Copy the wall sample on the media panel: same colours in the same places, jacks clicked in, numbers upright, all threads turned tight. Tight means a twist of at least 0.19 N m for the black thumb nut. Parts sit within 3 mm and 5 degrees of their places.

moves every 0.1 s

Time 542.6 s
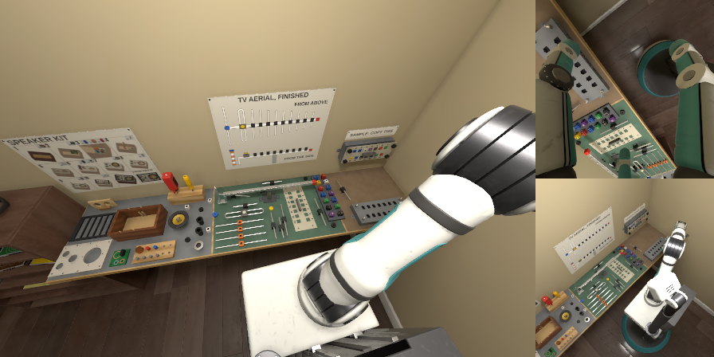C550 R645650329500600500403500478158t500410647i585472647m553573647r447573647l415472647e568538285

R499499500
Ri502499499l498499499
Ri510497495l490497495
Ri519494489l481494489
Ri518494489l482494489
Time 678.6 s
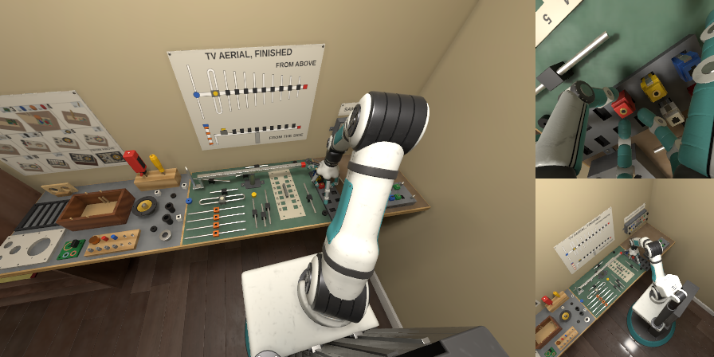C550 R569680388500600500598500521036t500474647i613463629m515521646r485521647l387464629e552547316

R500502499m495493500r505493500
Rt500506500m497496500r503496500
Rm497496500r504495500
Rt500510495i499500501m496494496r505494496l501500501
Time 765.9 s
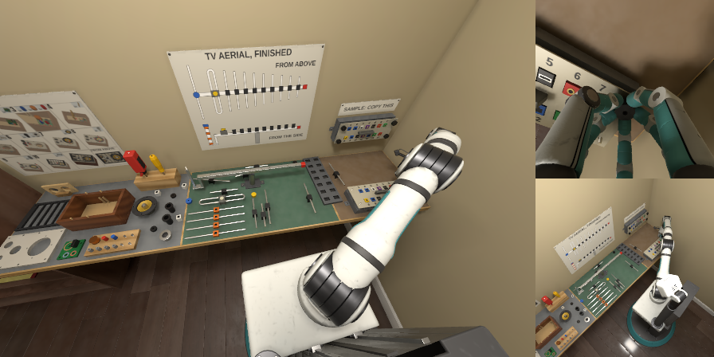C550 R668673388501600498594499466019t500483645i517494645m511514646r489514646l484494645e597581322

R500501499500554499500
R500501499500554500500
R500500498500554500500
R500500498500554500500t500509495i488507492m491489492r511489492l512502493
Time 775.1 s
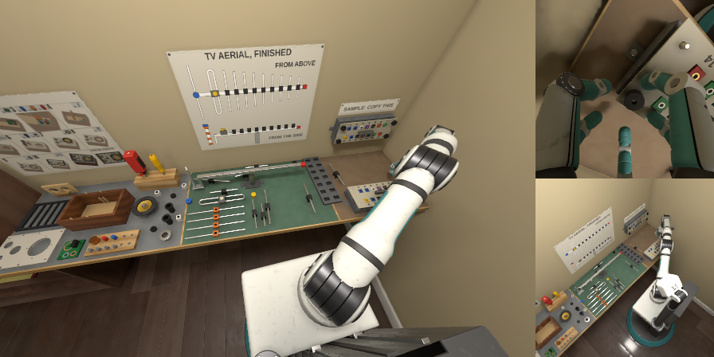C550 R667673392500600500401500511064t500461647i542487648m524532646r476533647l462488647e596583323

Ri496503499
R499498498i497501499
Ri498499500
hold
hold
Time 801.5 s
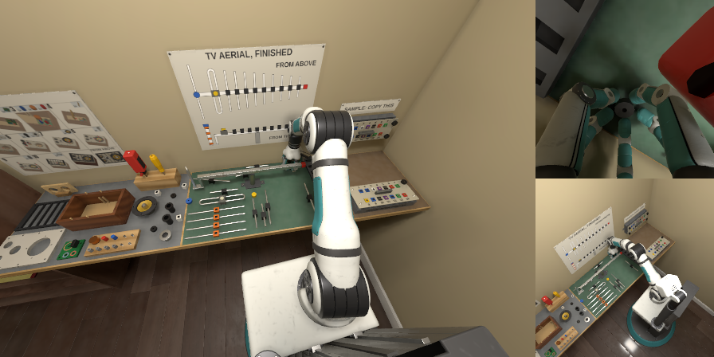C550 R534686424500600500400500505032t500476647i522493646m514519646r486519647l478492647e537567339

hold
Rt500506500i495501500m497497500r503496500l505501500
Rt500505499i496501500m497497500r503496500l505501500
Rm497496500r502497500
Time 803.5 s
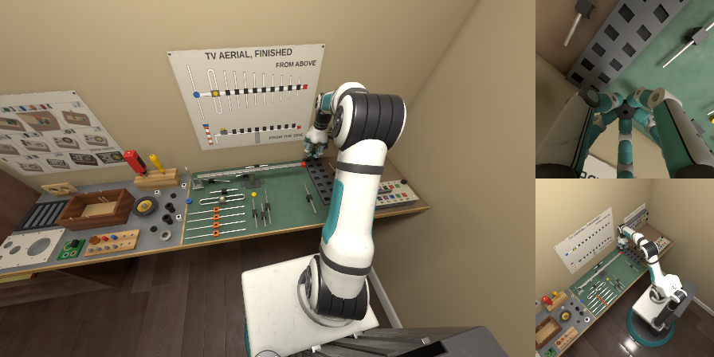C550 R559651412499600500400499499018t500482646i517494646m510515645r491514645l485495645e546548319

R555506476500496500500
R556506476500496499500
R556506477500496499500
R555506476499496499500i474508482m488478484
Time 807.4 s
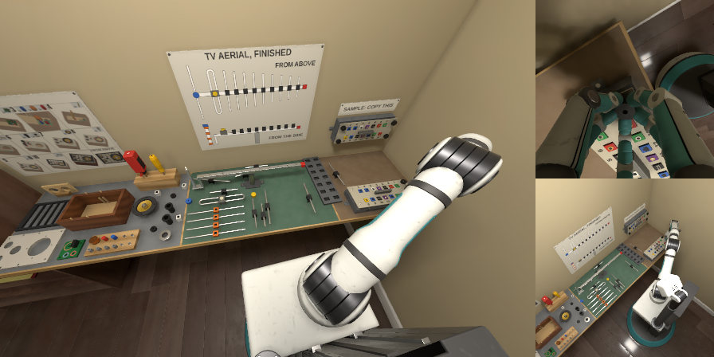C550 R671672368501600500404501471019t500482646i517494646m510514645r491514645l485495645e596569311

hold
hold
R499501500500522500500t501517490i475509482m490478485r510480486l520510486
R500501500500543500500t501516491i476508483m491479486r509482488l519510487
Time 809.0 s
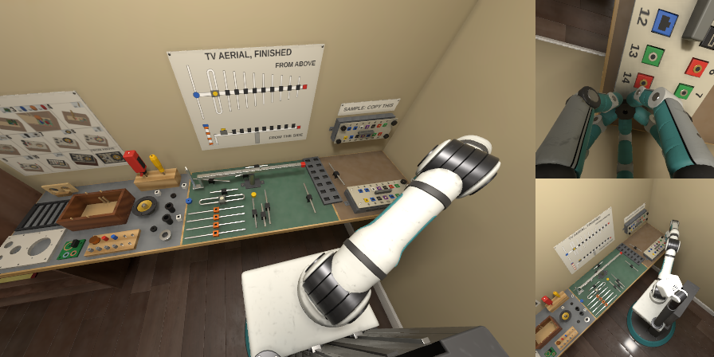C550 R671673368499600499551501586019t500482646i517494646m511514645r491514646l484495645e597570312

R500501498500555500500t501514492
R500501498500555500500t501514492r506483490l516507490
R499501498500554500500t502514492
R499501498500554500500t502514492
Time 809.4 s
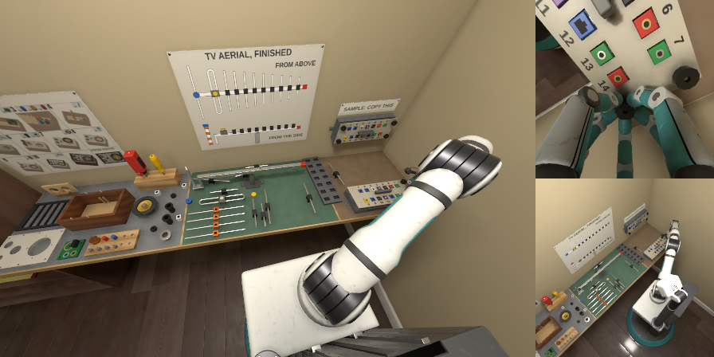C550 R671673368499600500599501513019t500482646i517494645m511514645r491514646l484495645e597570311

R499501498500554500500t502514492r507484490
R499501498500554499500t502514492
R499501498500553499500t502514492i479508486
R499501499500552500500t502514492
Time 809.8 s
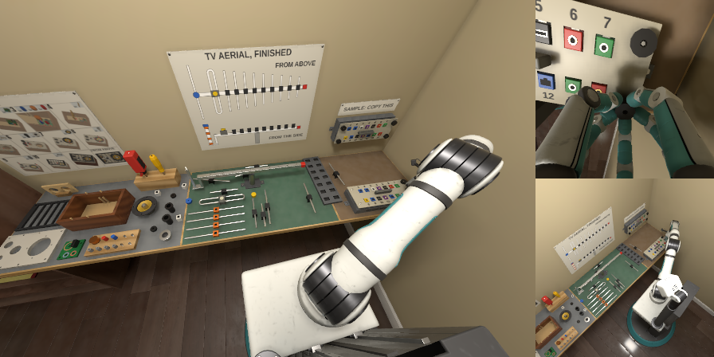C550 R671673368500600501579501439019t500482646i517494645m511514645r491514646l484495646e597569311

R499501499500552500500t502514492
R499501499500552500500t502514492
R499501499500552500500t501507497i489505494m496491495r504492496l508504496
R499501499500552500500t500500501i499500500m500499500r500499500l501500500
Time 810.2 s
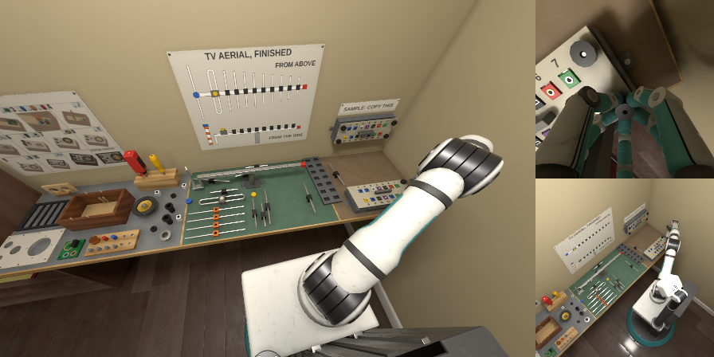C550 R671673368500600501514501401019t500482646i517494646m511514645r490514646l484494646e597569311

R499500499500539500500t500499500i501500500m501500500r500501500l499500500
R500499499499501500500m500501500r499500500
R501499499499466500500t500500499i501500499m500501499r499500499
R500498499500451500500t500499499m501501499r499500499l499500499
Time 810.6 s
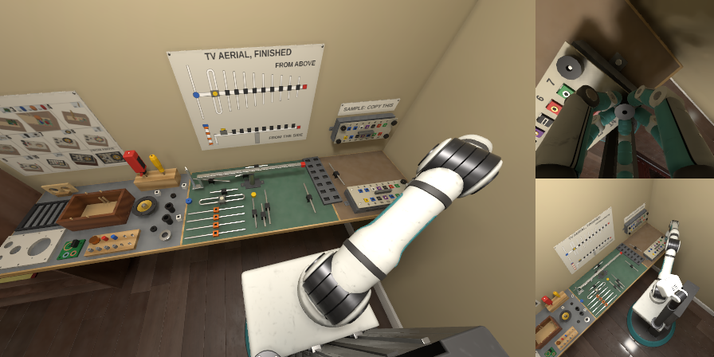C550 R671673368500600500507500400023t500480647i519494646m512516646r489515646l482493646e597569311

R500498499500448500500t500495499i504498499m503503499r498504499l496499499
R500498499500448500500t500491500i509497501m506507501r494509500l490498500
R499499499500448500500t500489500i512496501m507510501r491513500l486497500
R499499499500448500500t500489501i513496502m508511502r492512501l487496501
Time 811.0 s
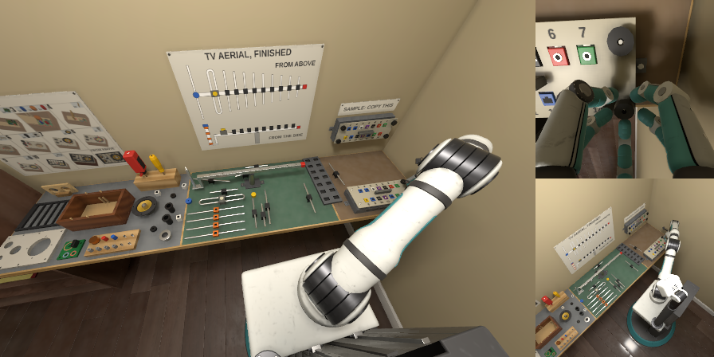C550 R671673368500600500575500434039t500472646i526491646m516522646r484522646l474491646e596569311

R499499500500448500500t500489501i512496501m507511501r493510501l488496501
R499499500500448500500t500492500i508498500
R499499499500449500500t500493500m503504500
R499499499500449500500t500495500
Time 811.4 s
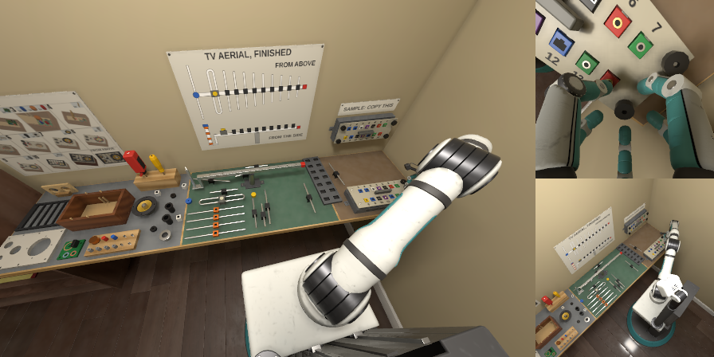C550 R671673368500600500600500505062t500461647i537488647m523532647r478532646l463488647e596569311

R500499499500448500500t500498500r499501500
R499499499500448500500
R498499498500448500500t500501500
R497498497500449500500t500501500
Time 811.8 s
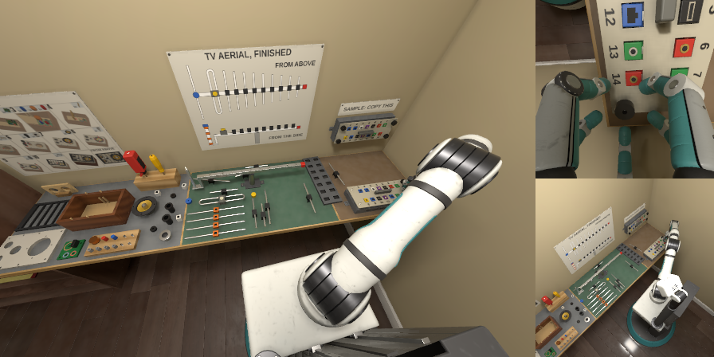C550 R671673368500600500568500574065t500459647i540491647m524532647r477532647l462488647e596569311

R496499496500449500500
R497499495500448500500i499498500
R499499494500448500500
R501499494500448500500
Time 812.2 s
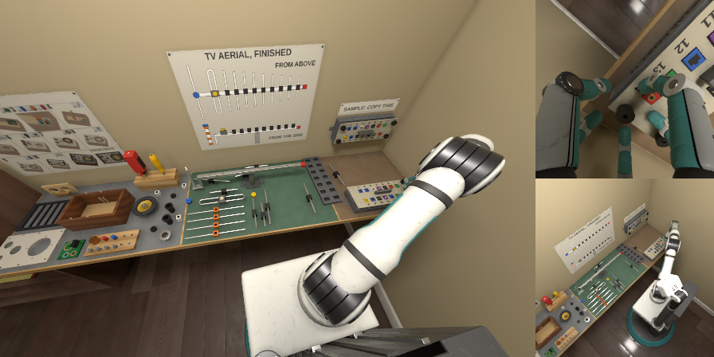C550 R670673367500600500506500600064t500460647i538488646m524532647r477533647l462488647e596568311

R502499494500448500500
R503499493500449500500
R505499494500449500500
R505499496500454500500
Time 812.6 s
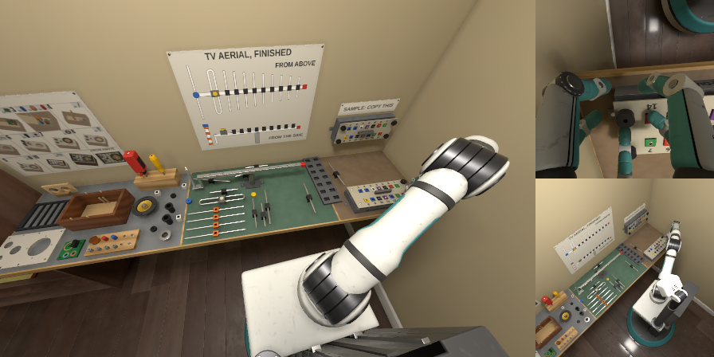C550 R672673364500600500428500569064t500460647i538488646m524533647r477533647l462488647e597568310

R503499498500474500500
R501499500500492499500
R499499500
R499498499500500500500
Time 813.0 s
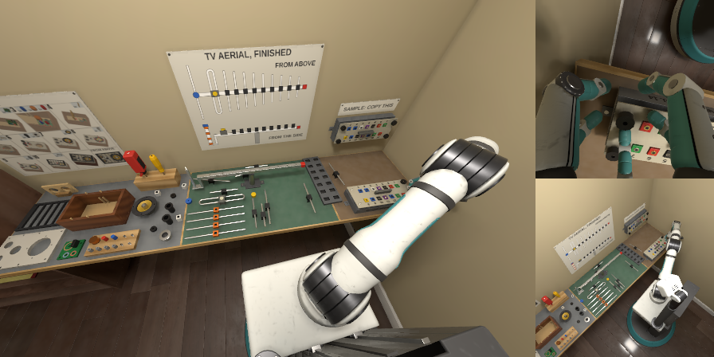C550 R673673364500600500414500550064t500460647i538488646m524533647r477533647l462488647e597568310

R499498499
hold
R501499499
R507499496
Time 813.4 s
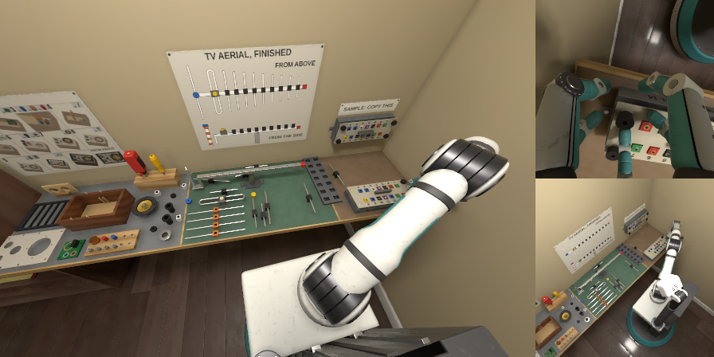C550 R673673364500600500414500551064t500460647i538488646m524533647r477533647l462488647e597569310

R512499492
R512499490
R510499488r501496499
R506499484r504493499
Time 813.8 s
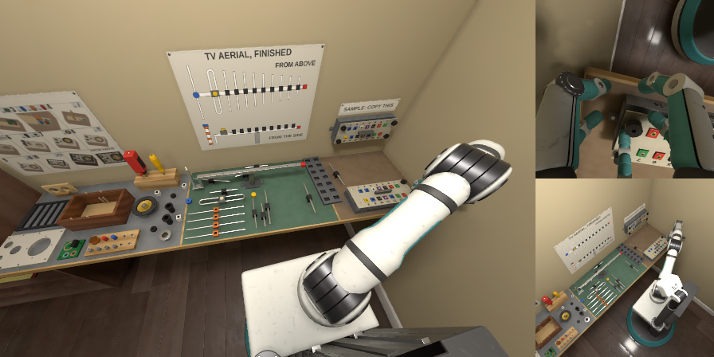C550 R677673361500600500414500551069t500460647i538488646m524533647r472538648l462488647e600571308

R502499482r507492499
R496499483r509493498
R490499487r509495498
R486500493
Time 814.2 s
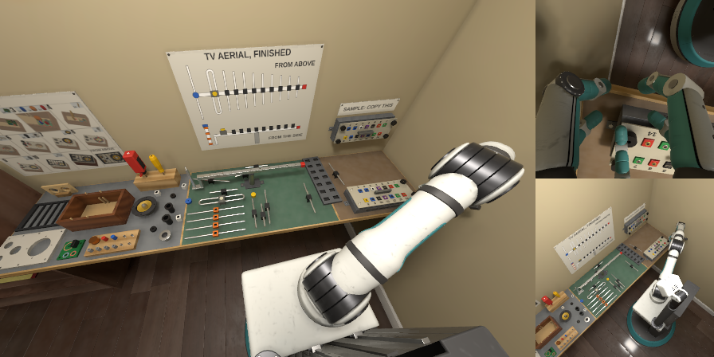C550 R677672355500600500414500551062t500460647i538488646m524533647r475526645l462488647e598567305

R485501500r505502500
R486500507r503505501
R488500512500500500500r501508502
R493500514r498509503
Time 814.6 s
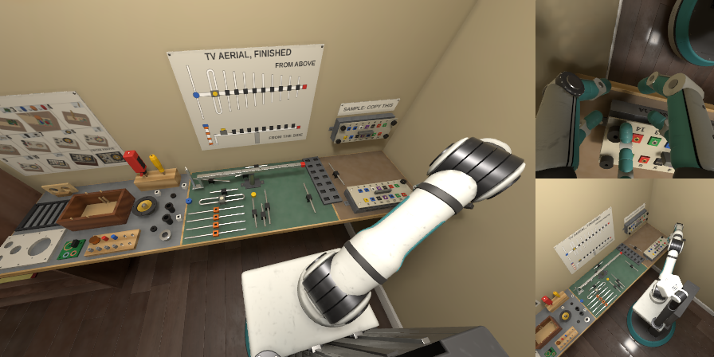C550 R672673357500600500414500551058t500460647i538488646m524533647r485527644l462488647e596565306

R499500514r494508503
R504500513r493509503
R508499510r490505502
R511499505r489502501
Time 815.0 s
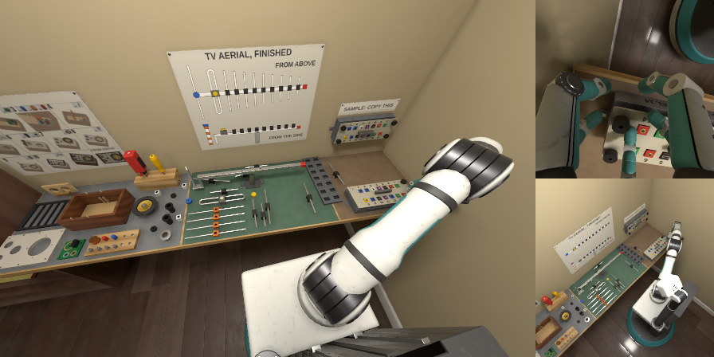C550 R673673362500600500414500551066t500460647i538488646m524533647r482539647l462488647e597568309

R512499499r491498500
R511499493r496497500
R509498489r499495499
R505499486r502494499
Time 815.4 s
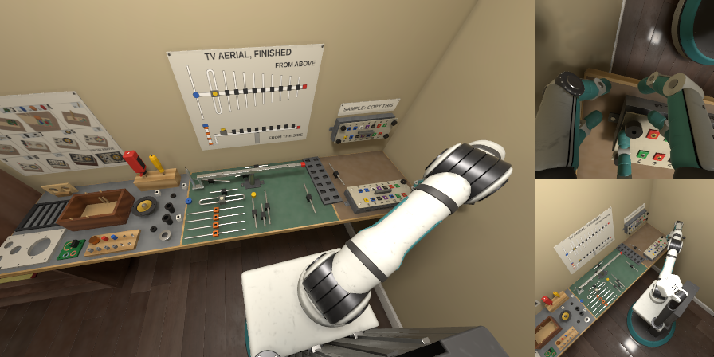C550 R678673360500600500414500551071t500460647i538488646m524533647r470539648l462488647e600570308

R502499483r505493499
R496499483r508492498
R491499487r509493498
R486499494r511497498
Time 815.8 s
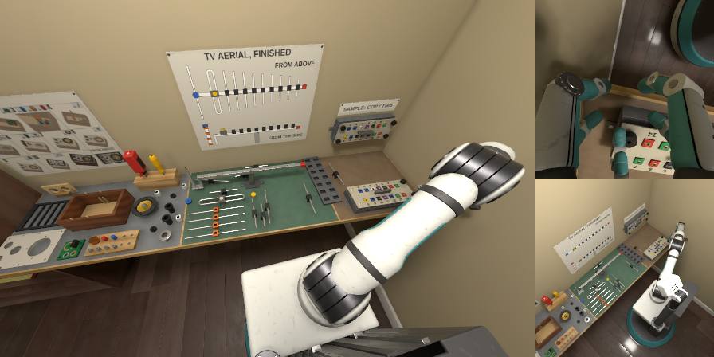C550 R677673355500600500414500551064t500460647i538488646m524533647r471528646l462488647e598567305

R484500500r509501500
R485500507r507505501
R488501512r502507502
R492501514r499510503
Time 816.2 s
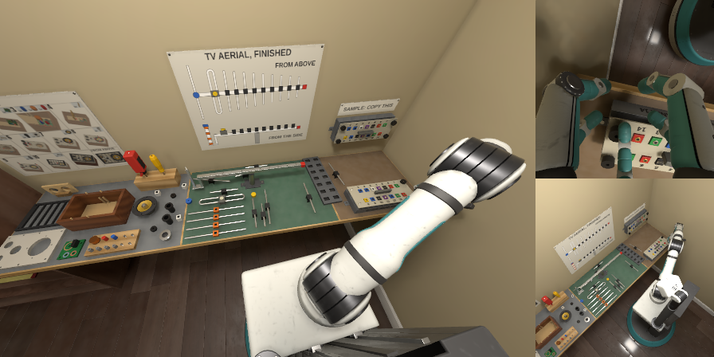C550 R673672357500600500414500551057t500460647i538488646m524533647r484524643l462488647e596565306

R497501515r495511503
R502501514r492511504
R507501511r488509504
R511499506r487505503
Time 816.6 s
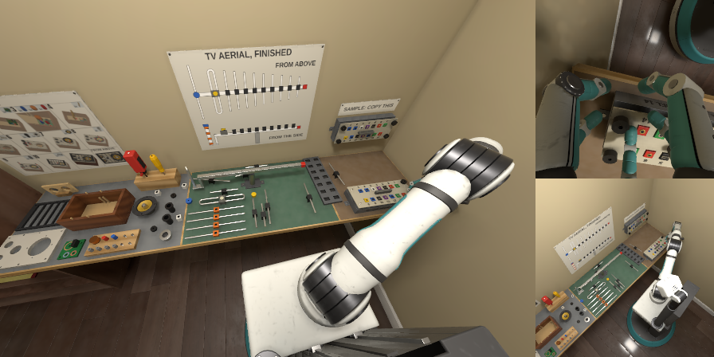C550 R673673362500600500414500551065t500460647i538488646m524533647r483538647l462488647e598568309

R512499500r489500501
R511499494r495498500
R508499490r497495499
R505498486r501494499
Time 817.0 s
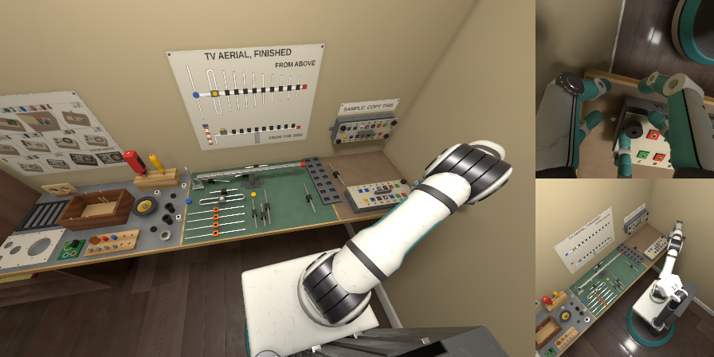C550 R678673360500600500414500551071t500460647i538488646m524533647r470539648l462488647e600571308

R501498483r504493499
R496499483r508492498
R491499487r509492498
R487499494r512496498
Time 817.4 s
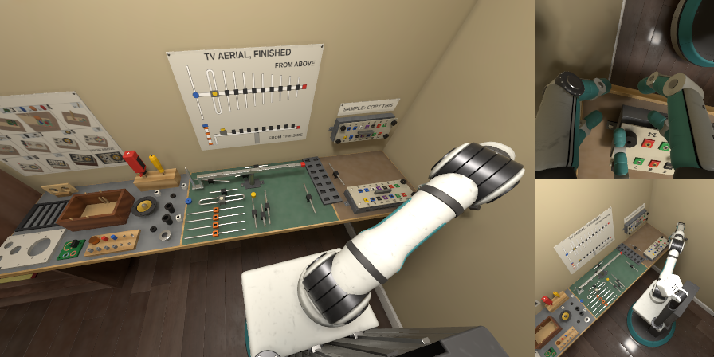C550 R677673355500600500414500552065t500460647i538488646m524533647r470528646l462488647e598567305

R484500500r510501499
R485501507r508504500
R487501512r503506502
R491501515r500509503
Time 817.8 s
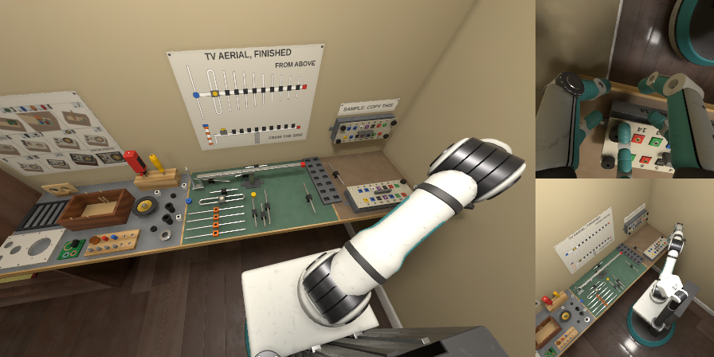C550 R673673357500600500414500551057t500460647i538488646m524533647r484524643l462488647e596565306

R497501515r496511504
R503501514r492512505
R505501512r490512504
R503499510r488507503
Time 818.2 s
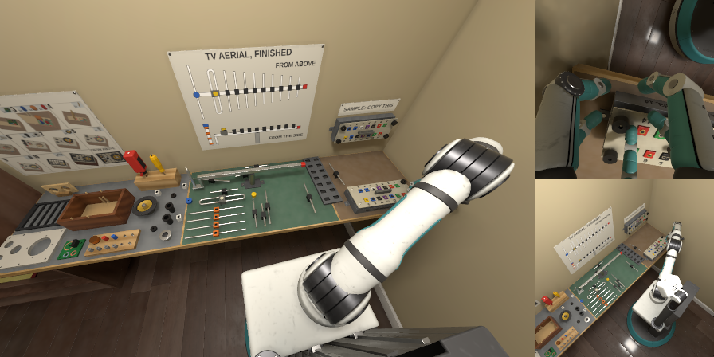C550 R673673362500600500414500551065t500460647i538488646m524533647r484538647l462488647e597568309

R499498507r490502501
Rr495496500
Rr499494499
Rr501494499
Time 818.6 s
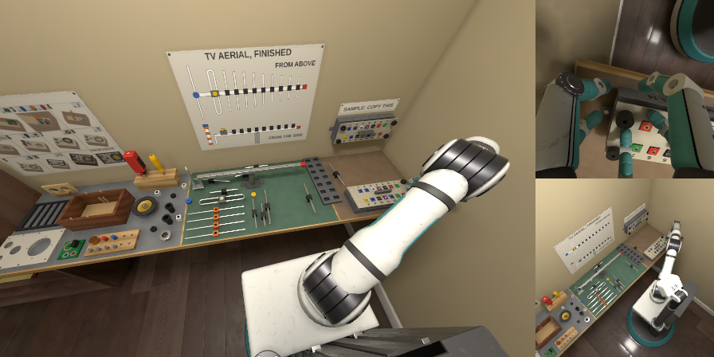C550 R673673364500600500414500551067t500460647i538488646m524533647r475536648l462488647e597568309

Rr502496499
R502499500
R509500500
R515500498
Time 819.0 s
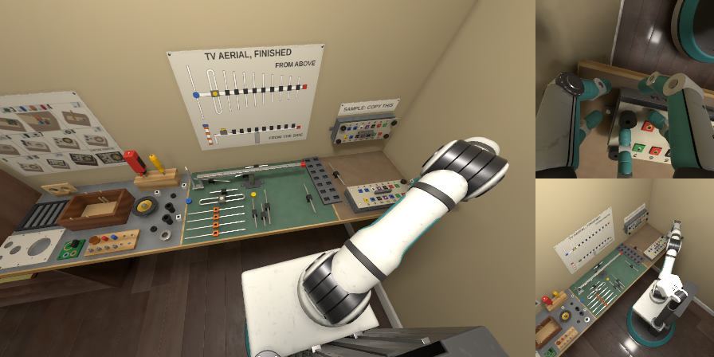C550 R675673364500600500414500551065t500460647i538488646m524533647r476533647l462488647e598570310

R516500492
R513499486
R507499480
R500499479
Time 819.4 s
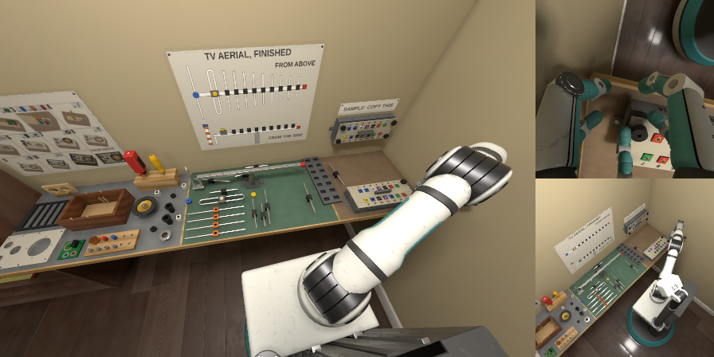C550 R680673360500600500414500551065t500460647i538488646m524533647r477533647l462488647e601572308

R492499482
R486499489
R484499496
R483500503r502504501
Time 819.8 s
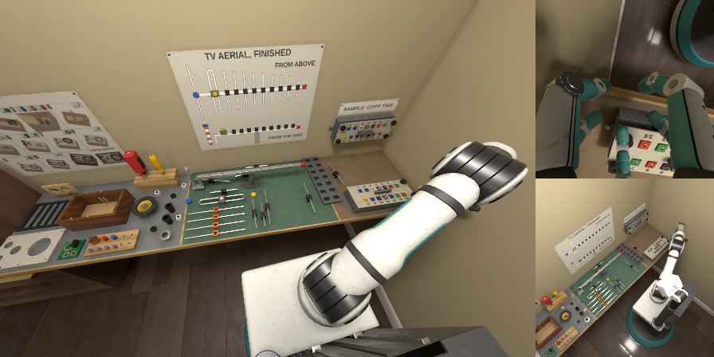C550 R676673354500600501414500551062t500460647i538488646m524533647r476528646l462488647e598566305

R485500509r501506501
R487501513r499509502
R492501515r496510503
R497501515r492510503
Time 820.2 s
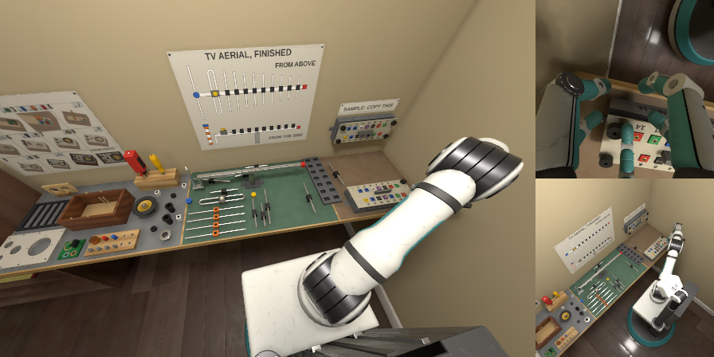C550 R672673358500600500414500551060t500460647i538488646m524533647r484530645l462488647e596565307

R503501514r491509503
R508500511r493506502
R511499505r495502501
R511499499r498497500
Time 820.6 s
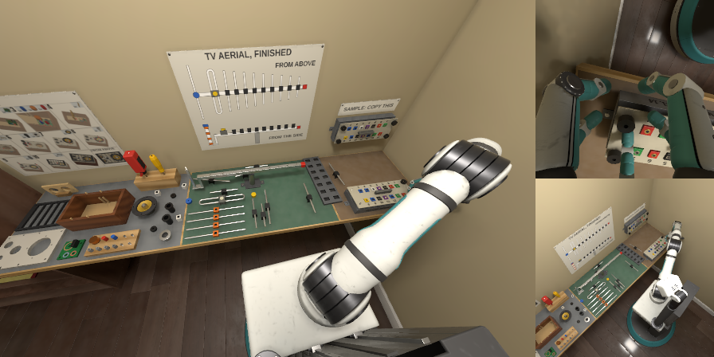C550 R674673362500600500414500551068t500460647i538488646m524533647r477540648l462488647e598569309

R511499494r499495499
R509499490r500492499
R505499486r502490498
R501499483r505489498
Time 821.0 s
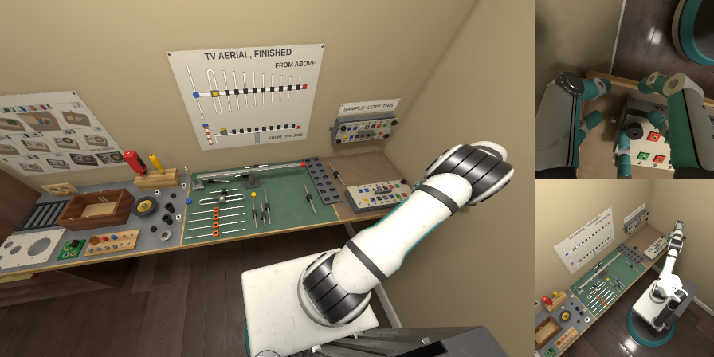C550 R678673359500600500414500551071t500460647i538488646m524533647r469538648l462488647e600570307

R496499483r509490497
R491499486r509492497
R487500493r510497498
R485500500r507501500
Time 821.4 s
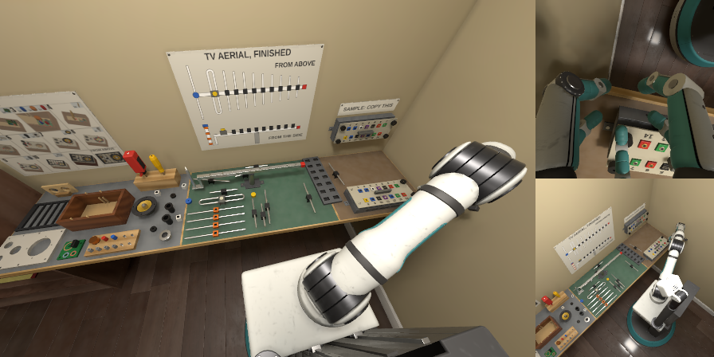C550 R677673354500600500414500551062t500460647i538488646m524533647r475526645l462488647e598566305

R486499508r503503501
R488500512r502506502
R493501513r498508503
R498501514r494510504
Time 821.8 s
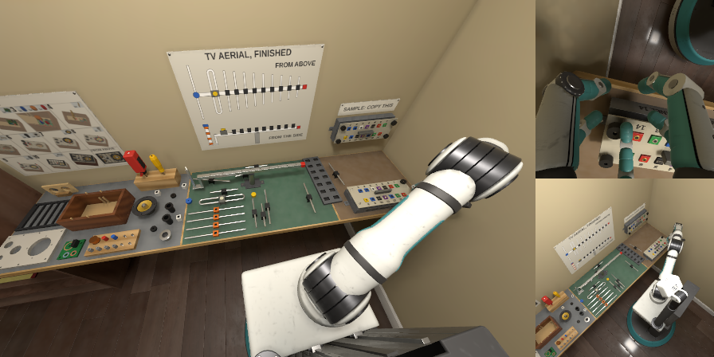C550 R672673358500600500414500551057t500460647i538488646m524533647r486525643l462488647e596565307

R503500513r491510504
R506500511t500502500i498501500m498498500r493500503l503501500
R504498510t500506500i495502500m496495500r496492501l506502500
R500498509t500509500i492503500m494493500r494495500l509503500
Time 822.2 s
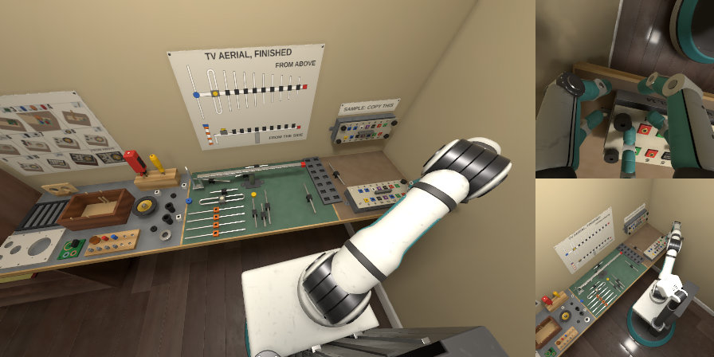C550 R673673363500600500414500550060t500462647i536488646m522531647r483534647l465488647e597568309

R498498507t500511500i490503500m494491500l511504500
R497499506t500511500i489503500m493491500l511504500
R496500506t500511500i489503500m493490500l511504500
R496500506t500511500i489504500m493490500l511504500
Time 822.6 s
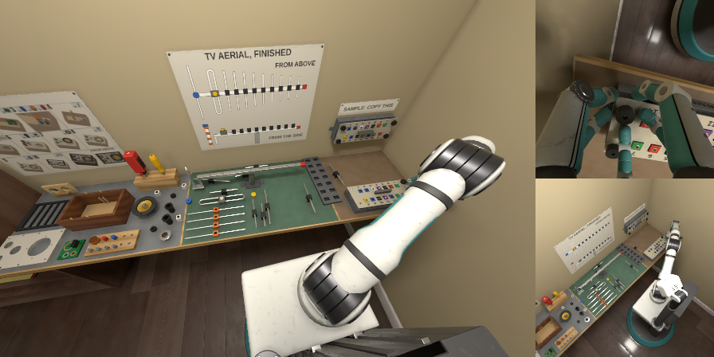C550 R672673366500600500414500551043t500475647i525492647m515521647r478531647l477492647e597569311

R497500504t500505500i495502500m497495500l506502500
R498500502t500505500i495502500m497496500l505501499
R498500501t500502499i497501498m497497498r502497499l505503497
Rt500506497i491503495m492491494r506491497l511505494
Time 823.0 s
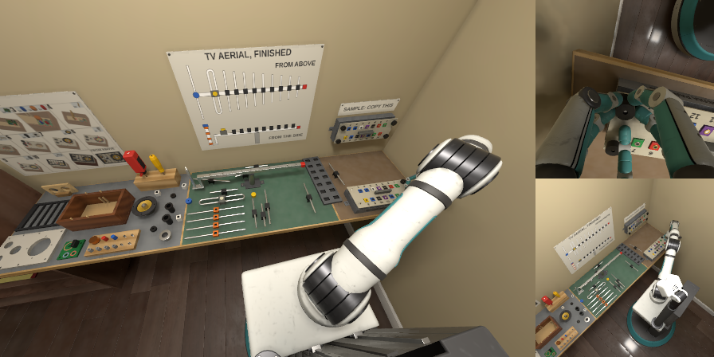C550 R671673368500600500414500551034t500482647i519494647m513515647r478530646l482492648e597570312

Rt500511493i484505490m488486489r511485493l518508488
R498500500500506500500t500513492i481506488m486483487r512484492l522510486
R498500500500526500500i482506489r508489494l522510486
R498499501500545500500t500510494i484506490r503495498l519509488
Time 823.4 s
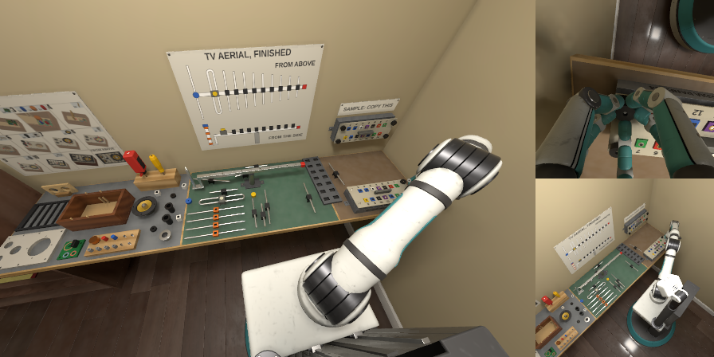C550 R671674368500600500423500564020t500485645i516494645m512514646r488517640l484493646e596570312

R499499501500552500500r502497499
R499500501500553500500l519508488
R499500501500554500500m486485488
R499500501500555500500
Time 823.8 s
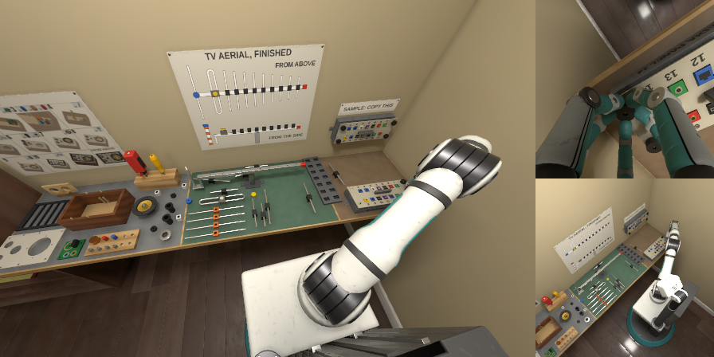C550 R671674368500600500491500600020t500485645i516494645m513513646r489517641l484494646e597570312

R500500501500554499500
R500500501500554499500i485508491r501495498l520504489
R500500501500554500500m482488489l520502489
R501500501500555500500i488511491m480491489r500494497l520498489
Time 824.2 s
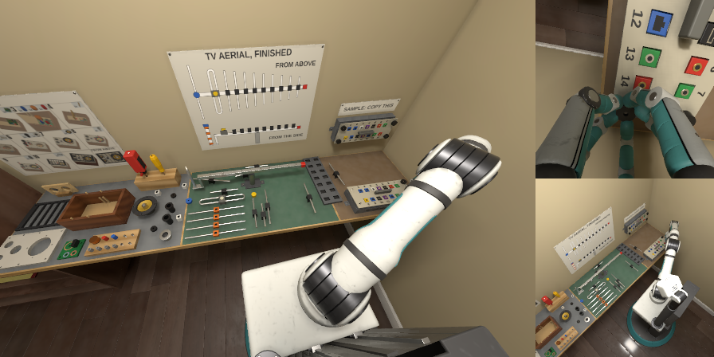C550 R671674368500600499565501576020t500485644i513491644m516509645r490519641l483499646e597570312

R501500501500555499500i490513491m479492489r499492497l522494488
R501500501501554499500i490514492m477494490l522491489
R502499500501554499500i492515493m475497490l523488489
R502499500501555500500t500509495i492516493m474498490l523486489
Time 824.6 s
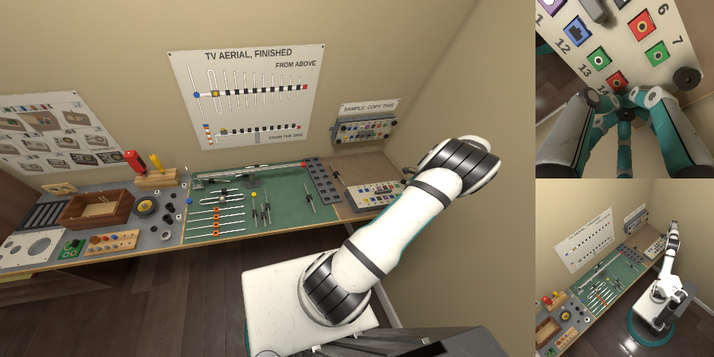C550 R671674368500600499599500517019t500486644i512491644m517507645r488516641l483501645e597570312

R502499500501543500500
R503499499500522500500i493518492m473498489r503494496l524487488
R503499498500508499500
Ri498512497r508486491l513514490
